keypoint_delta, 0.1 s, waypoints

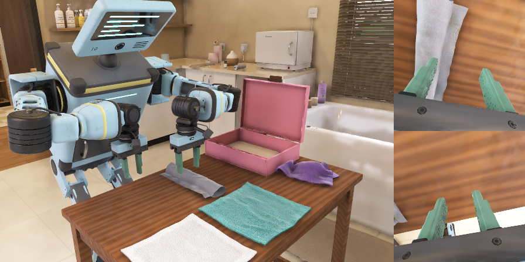R -231 481 1031, 2 100 2, -76 3 -65, 38. L -41 465 1034, 0 100 0, -75 0 -67, 62. Base. Camera 1287, -1 31 95, 100 3 0

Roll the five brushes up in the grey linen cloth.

R500501500 L501511535500503507510496510 B500500500
